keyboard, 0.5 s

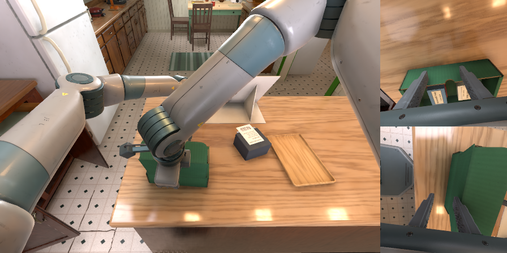R -42 469 267, 2 97 23, 8 -23 97, 45. L -46 599 503, -3 94 -34, 100 0 -9, 75. Base. Camera 661, 0 70 71, 100 0 0

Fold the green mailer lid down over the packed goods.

R> d5 f59 w55 i17 l2
